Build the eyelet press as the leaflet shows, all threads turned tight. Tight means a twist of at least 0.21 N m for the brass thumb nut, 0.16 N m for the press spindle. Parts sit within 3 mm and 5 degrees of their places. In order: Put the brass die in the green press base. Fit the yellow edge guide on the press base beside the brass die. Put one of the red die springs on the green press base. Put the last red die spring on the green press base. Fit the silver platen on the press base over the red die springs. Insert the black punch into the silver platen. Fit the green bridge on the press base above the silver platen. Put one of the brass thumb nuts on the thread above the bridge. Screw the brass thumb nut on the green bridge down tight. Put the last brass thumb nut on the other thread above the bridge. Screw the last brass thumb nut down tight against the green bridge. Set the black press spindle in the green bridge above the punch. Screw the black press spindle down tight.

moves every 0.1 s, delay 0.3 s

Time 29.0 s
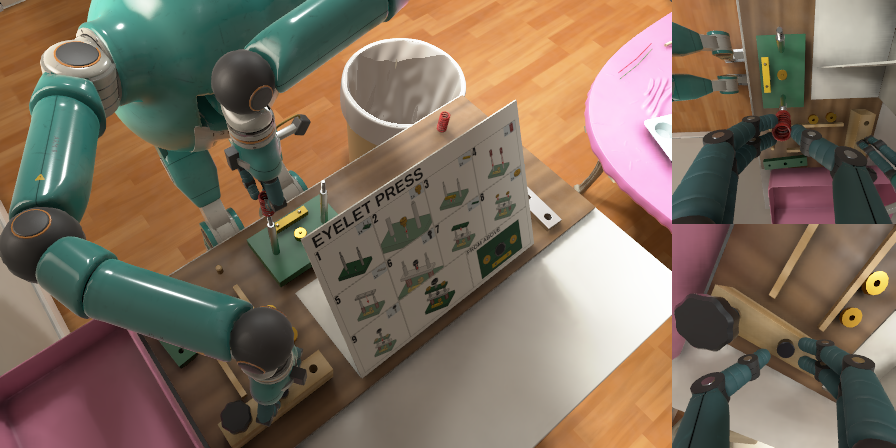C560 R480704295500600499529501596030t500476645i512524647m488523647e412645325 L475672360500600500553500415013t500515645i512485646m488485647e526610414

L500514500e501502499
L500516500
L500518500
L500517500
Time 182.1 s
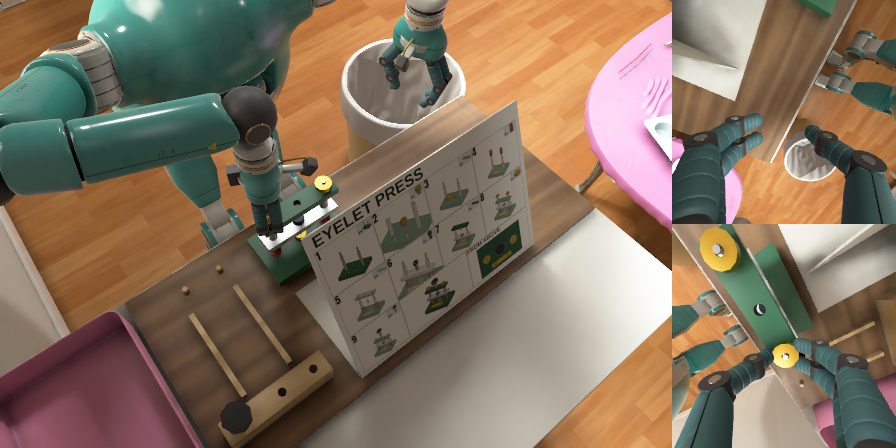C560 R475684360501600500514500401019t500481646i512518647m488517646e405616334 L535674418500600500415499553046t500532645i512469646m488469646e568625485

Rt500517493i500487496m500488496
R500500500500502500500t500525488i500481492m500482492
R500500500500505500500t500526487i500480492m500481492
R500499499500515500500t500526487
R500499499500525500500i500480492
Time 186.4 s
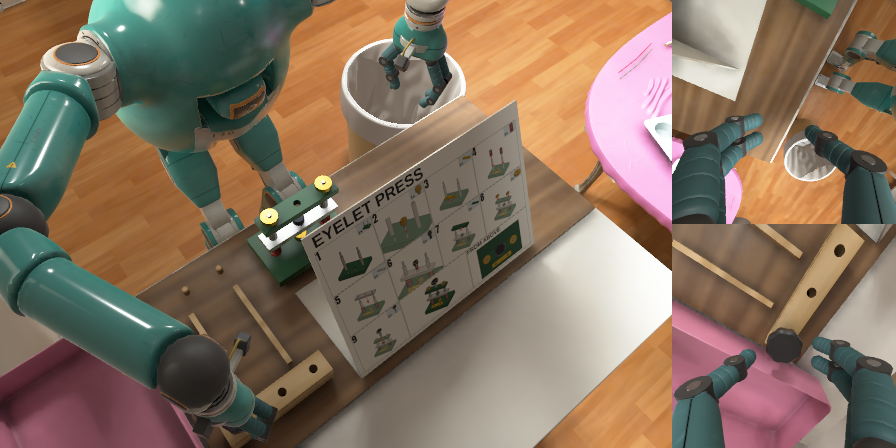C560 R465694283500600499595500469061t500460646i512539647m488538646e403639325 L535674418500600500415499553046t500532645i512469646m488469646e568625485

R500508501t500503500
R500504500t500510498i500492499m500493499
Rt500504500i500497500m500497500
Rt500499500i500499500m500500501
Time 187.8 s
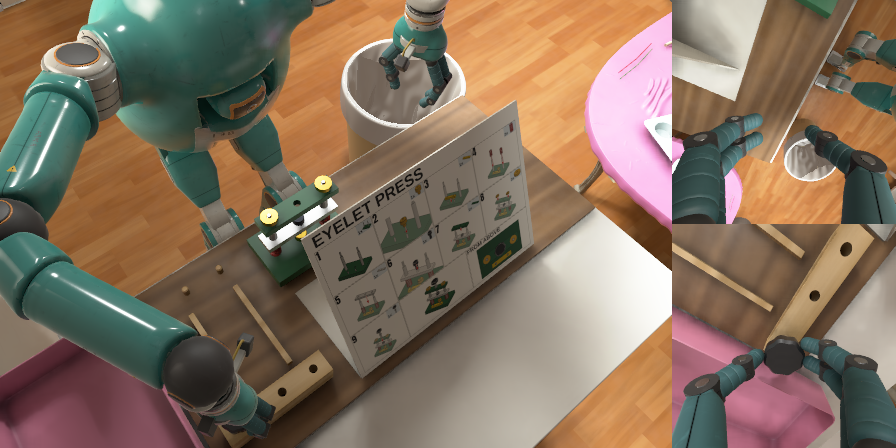C560 R465699284500600499595499469041t500469646i512526647m488528647e402640325 L535674418500600501415499553046t500532645i512469646m488469646e568625485

R500494500500496500500
R500486500500491500500i500491498
R500475500500484500500
R500464501500478500500e504483504
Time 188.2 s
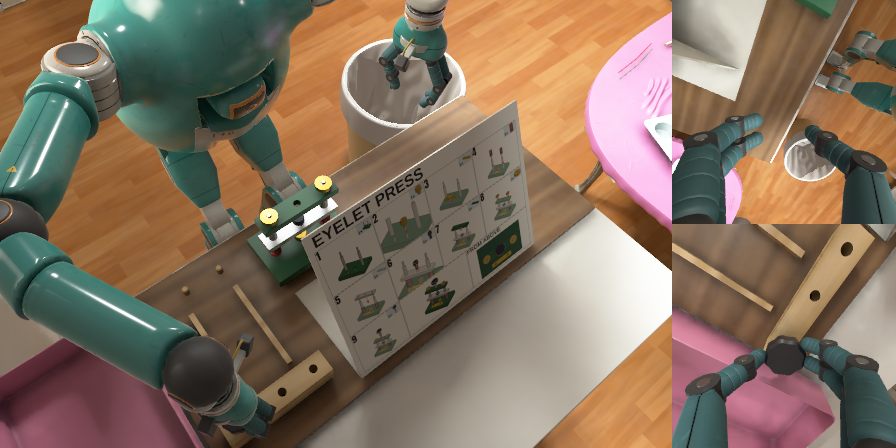C560 R465699284500600499595500470038t500472645i512526647m488528647e402640325 L535674418500600501415499553046t500532645i512469646m488469646e568625485

R502453505500470500500t500514496i500490497m500488497
R503446512500462500500t500516496i500488497m500487497
R505449524500457500500t500517495m500486496
R508458535499455501500
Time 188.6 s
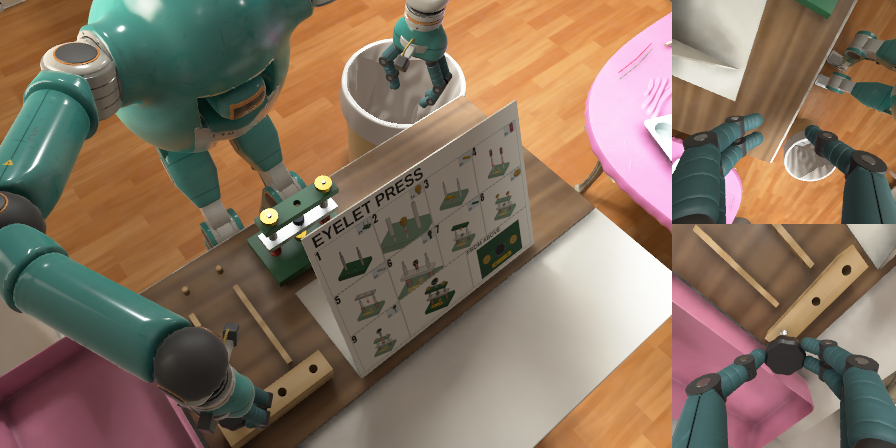C560 R465688285501600500600499492038t500472645i512526647m488528647e403636326 L535674418500600501415499553046t500532645i512469646m488469646e568625485

R511468546499456501500e497483506
R513475555500457500500
R514481559501458500500
R514485559501459501500
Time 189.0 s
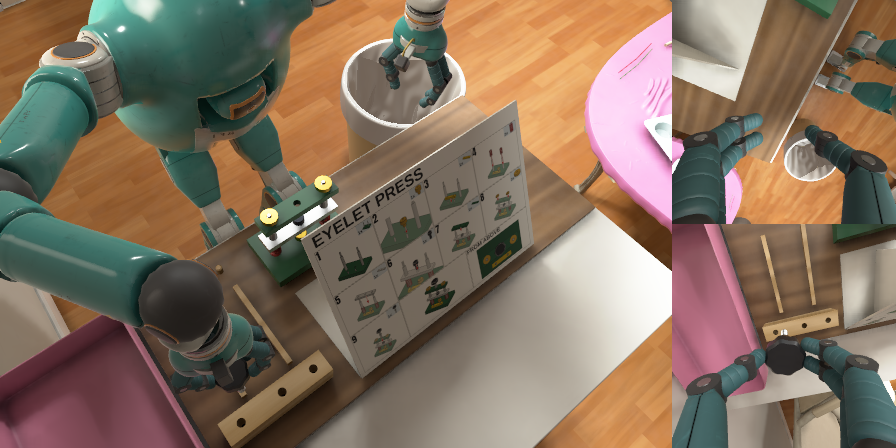C560 R468667294500600499585500552038t500472645i512526647m488528647e404628328 L535674418500600501415499553046t500532645i512469646m488469646e568625485

R515488560500459501500e510490505
R515490561501459500500
R515493561501459500500
R514497560501459500500
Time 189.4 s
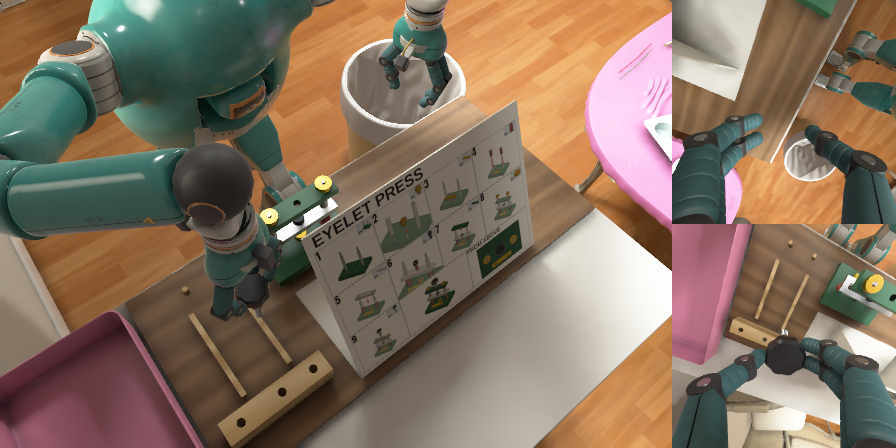C560 R474658319500600499536501593038t500472645i512526647m488528647e404624330 L535674418500600501415499553046t500532645i512469646m488469646e568625485

R514498561501459500500e524492508
R514500558501460500500e524485513
R511503548500466500500e522490511
R508506535500474500500e519499506
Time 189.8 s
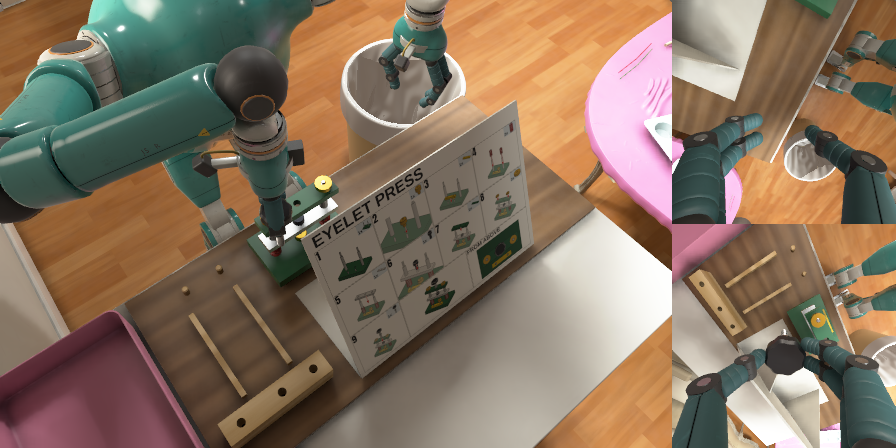C560 R481655346501600499474502596038t500472645i512526647m488528647e412621332 L535674418500600501415499553046t500532645i512469646m488469646e568625485

R505511519501486500500e512503502
R502515508
R500510502
R500502500
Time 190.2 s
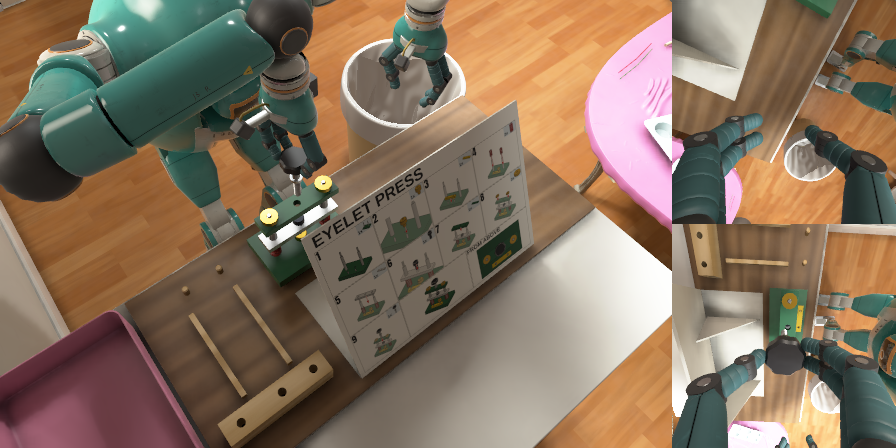C560 R487656368501600498429502570038t500472645i512526647m488528647e422617336 L535674418500600500415499553046t500532645i512469646m488469646e568625485

hold
hold
hold
R498500498
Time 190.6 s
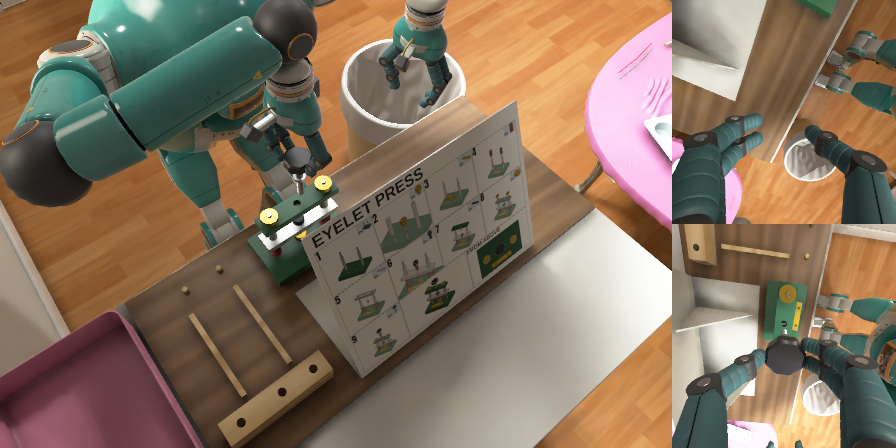C560 R487660370501600499427501568038t500472645i512526647m488528647e423619336 L535674418500600501415499553046t500532645i512469646m488469646e568625485

R497500496
R497500496
R497500496
R497501497
R498503498
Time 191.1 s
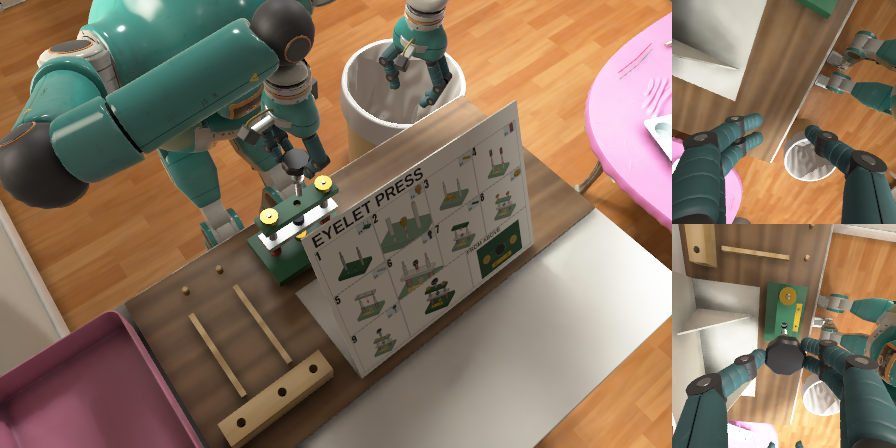C560 R486660368501600499427501568038t500472645i512526647m488528647e422619335 L535674418500600501415499553046t500532645i512469646m488469646e568625485

R500505499
R500505500
R500505500
R500505500
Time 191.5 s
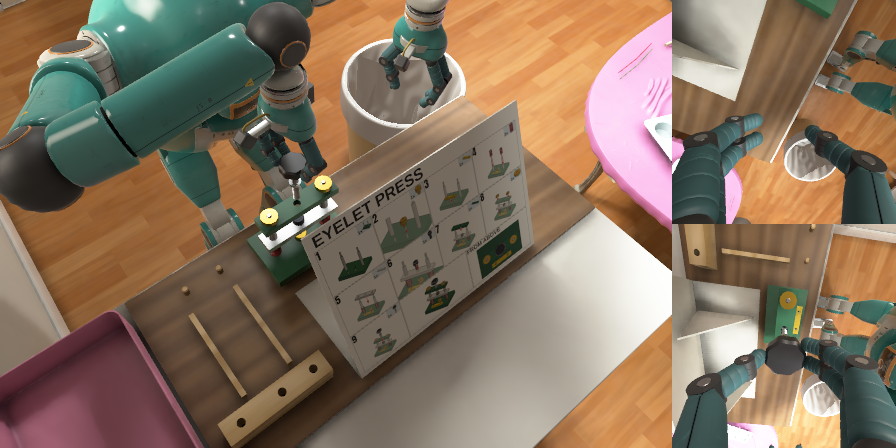C560 R486662367501600499427501568038t500472645i512526647m488528647e421620334 L535674418500600500415499553046t500532645i512469646m488469646e568625485

R500505500
R500505500
R500505500
R500505500
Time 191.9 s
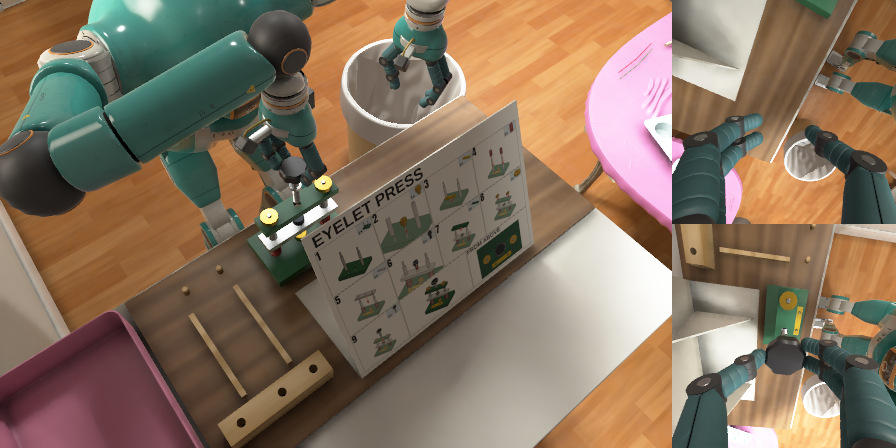C560 R486664367501600499427501568038t500472645i512526647m488528647e421621334 L535674418500600501415499553046t500532645i512469646m488469646e568625485

R500505500
R500505500
R500505500
R500505500
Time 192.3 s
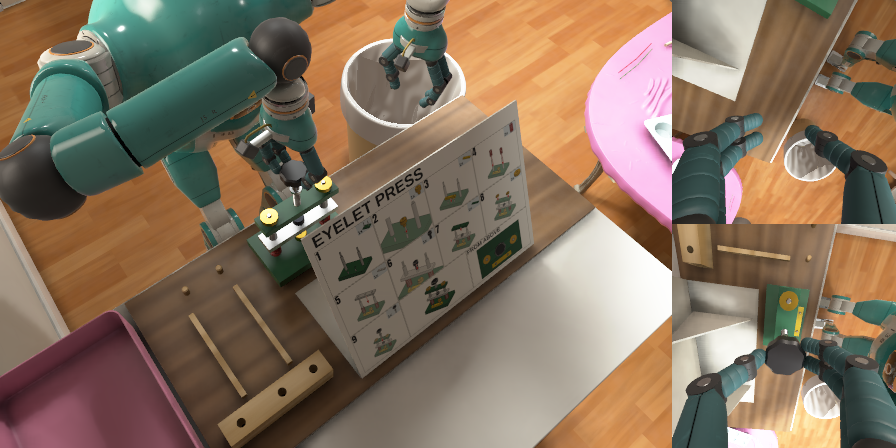C560 R486666367501600499427501568038t500472645i512526647m488528647e421622333 L535674418500600501415499553046t500532645i512469646m488469646e568625485

R500505500
R500505500
R500505500
R500505500
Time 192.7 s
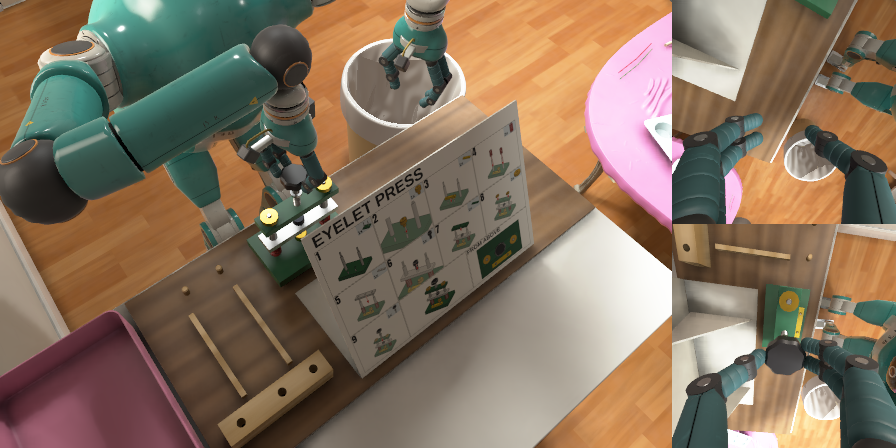C560 R486669367501600499427501568038t500472645i512526647m488528647e421623333 L535674418500600501415499553046t500532645i512469646m488469646e568625485

R500505501
R500505501
R500505500
R500505500e499499500
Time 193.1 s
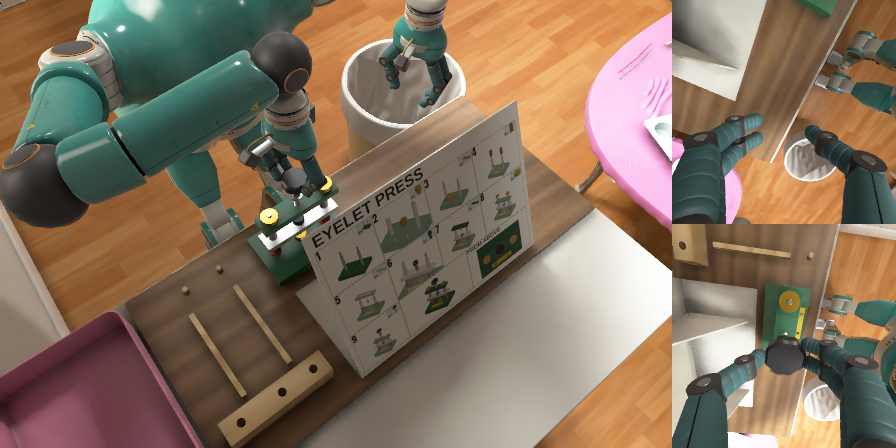C560 R486671367501600499427501568038t500472645i512526647m488528647e421625332 L535674418500600501415499553046t500532645i512469646m488469646e568625485

R500505500
R500505500
R500504500
R500500500
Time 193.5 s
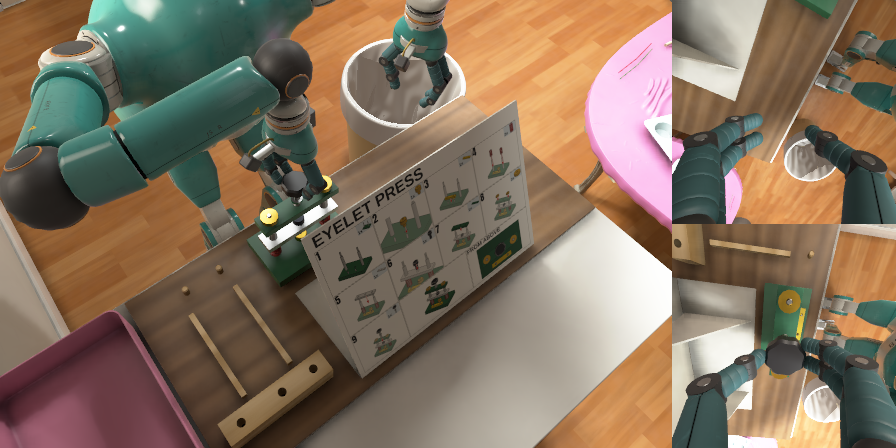C560 R486673367501600499427501568038t500472645i512526647m488528647e421625332 L535674418500600500415499553046t500532645i512469646m488469646e568624485

hold
R500500501
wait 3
R501500501500513500500t500516495m500488497
R500500501500528500500t500514495i500490497m500489497
